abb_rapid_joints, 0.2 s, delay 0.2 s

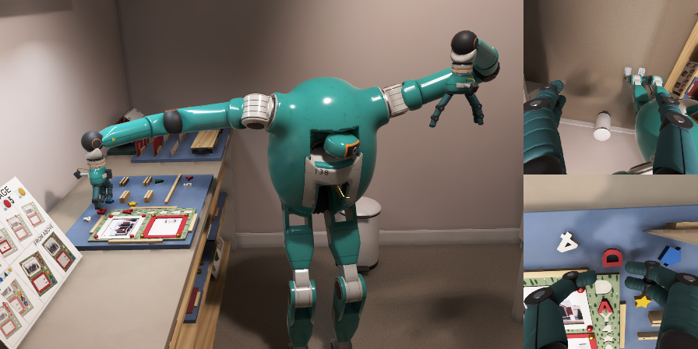R joints -39 63 57 64 -100 89 -48, 21 -794 48, -2 0 -100, -99 15 2, 35, tips 0 -26 130, 12 26 131, -12 26 131. L joints -54 107 108 123 -55 109 -41, 268 348 335, 0 0 -100, 0 -100 0, 126, tips 0 75 145, 12 -74 147, -12 -74 147. Torso joints 445. Base. Camera 1666 -434 745, -93 11 -35, 13 99 -3
T_ROB_R: MoveAbsJ [-38.9,63.3,57.1,64.2,-100.0,89.0,-48.0], vmax, fine, tool0;
T_ROB_R: g_MoveTo 35.0;
T_ROB_R: Set_thumb [0.0,-26.5,129.8];
T_ROB_R: Set_index [11.5,25.7,130.9];
T_ROB_R: Set_middle [-11.5,25.7,130.9];
T_ROB_L: MoveAbsJ [-54.0,106.7,108.2,123.3,-54.9,108.7,-40.6], vmax, fine, tool0;
T_ROB_L: g_MoveTo 126.1;
T_ROB_L: Set_thumb [0.0,75.1,145.5];
T_ROB_L: Set_index [11.5,-74.1,146.5];
T_ROB_L: Set_middle [-11.5,-74.1,146.5];
Set_torso [444.6];
Set_base [0.0,0.0,0.0];

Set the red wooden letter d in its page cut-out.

T_ROB_R: MoveAbsJ [-38.6,64.5,56.2,61.2,-99.3,87.9,-60.2], vmax, fine, tool0;
T_ROB_R: g_MoveTo 35.6;
T_ROB_R: Set_thumb [0.0,-26.4,129.8];
T_ROB_R: Set_index [11.5,25.2,130.8];
T_ROB_R: Set_middle [-11.5,25.3,130.8];
Set_base [0.0,-0.1,0.0];
